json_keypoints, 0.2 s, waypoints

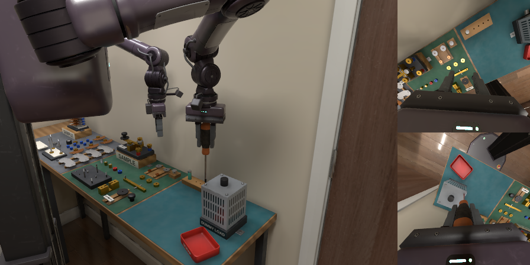R 398 41 303, 0 0 -100, -85 53 0, 29. L 314 341 248, 0 0 -100, -9 -100 0, 44. Base. Camera 116 -721 647, 30 88 -36, 94 -33 -1
{"right": {"points": [398.7, 41.0, 423.4, 419.1, 28.2, 303.4, 377.5, 54.0, 303.5]}, "left": {"points": [313.9, 341.0, 368.1, 310.9, 308.8, 248.2, 316.6, 372.9, 248.1]}, "base": [0.0, 0.0, 0.000]}

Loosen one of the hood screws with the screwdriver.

{"right": {"points": [397.4, 40.5, 423.6, 402.4, 32.1, 303.6, 391.7, 49.3, 303.7]}, "left": {"points": [313.9, 341.4, 368.0, 310.8, 309.1, 248.1, 316.6, 373.2, 248.0]}}
